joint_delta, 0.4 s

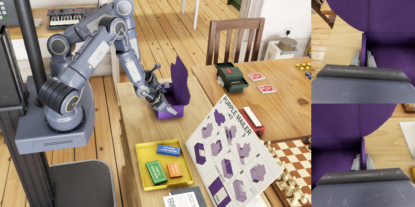R joints -47 76 -32 103 32 -25 -1, 556 -26 802, 72 -2 -69, 5 -100 8, 15. L joints -11 62 -13 112 25 -39 -27, 550 175 793, 69 10 -71, 2 -99 -12, 20. Torso joints 537. Base. Camera 190 -1141 1764, 19 76 -62, 98 -21 3

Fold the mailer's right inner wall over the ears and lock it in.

R492540488476528513495494 L507512504499490478510500 T498 B500500500
